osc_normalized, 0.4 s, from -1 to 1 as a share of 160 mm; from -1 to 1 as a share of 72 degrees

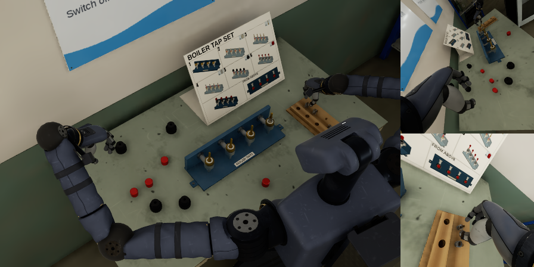R 546 -354 851, 0 0 -100, 100 -9 0, 14, tips 15 26 125, 15 67 125, 6 43 74, -10 41 66, -22 39 60. L 480 481 1093, 1 0 -100, -44 90 0, 35, tips 15 -22 124, 24 -72 125, 6 -72 126, -10 -40 66, -21 -39 59. Base. Camera -253 512 2139, 53 -25 -81, -43 -90 0

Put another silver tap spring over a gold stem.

[0.000, 0.001, -0.129, 0.000, 0.000, 0.000, 0.71, 0.000, 0.000, 0.000, 0.000, 0.000, 0.000, 0.000, 0.000, 0.000, 0.000, 0.000, 0.000, 0.000, 0.000, 0.000, 0.000, 0.000, 0.000, 0.000, 0.000, 0.000, 0.28, 0.000, 0.000, 0.000, 0.000, 0.000, 0.000, 0.000, 0.000, 0.000, 0.000, 0.000, 0.000, 0.000, 0.000, 0.000, 0.000, 0.000, 0.000]
